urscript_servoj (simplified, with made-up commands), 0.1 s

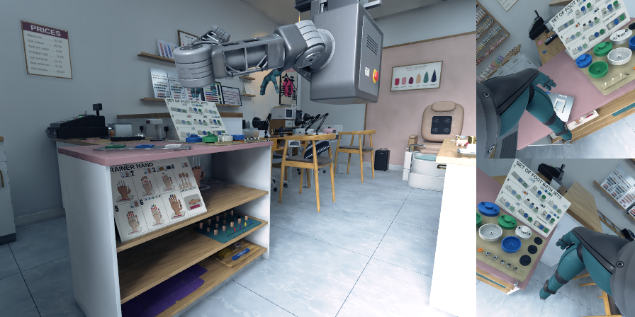R joints 64 60 -32 110 64 -97 34, 537 -333 1099, 0 0 -100, 100 0 0, 96, tips 15 -12 123, 21 106 124, 4 106 125, -13 107 122. L joints 60 57 -40 127 58 -98 52, 487 236 1038, 0 0 -100, -100 0 0, 96, tips 15 12 123, 24 -105 124, 6 -106 125, -10 -40 66. Torso joints 269. Base. Camera -315 949 916, 65 -75 -15, -76 -65 0
right: servoj([1.1135, 1.0454, -0.5669, 1.9254, 1.1204, -1.6935, 0.5902])
right: rq_move(0)
right: set_thumb([0.015, -0.012, 0.123])
right: set_index([0.021, 0.106, 0.124])
right: set_middle([0.004, 0.106, 0.125])
right: set_ring([-0.013, 0.107, 0.122])
left: servoj([1.0425, 0.9996, -0.6950, 2.2101, 1.0179, -1.7072, 0.9060])
left: rq_move(0)
left: set_thumb([0.015, 0.012, 0.123])
left: set_index([0.024, -0.105, 0.124])
left: set_middle([0.006, -0.106, 0.125])
left: set_ring([-0.010, -0.040, 0.066])
set_torso([0.269])
set_base([0.000, 0.000, 0.0000])

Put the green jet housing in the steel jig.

right: servoj([1.1139, 1.0449, -0.5672, 1.9245, 1.1208, -1.6945, 0.5898])
left: servoj([1.0428, 0.9991, -0.6950, 2.2092, 1.0187, -1.7079, 0.9058])
left: set_index([0.024, -0.106, 0.124])
set_base([0.043, 0.000, 0.0000])
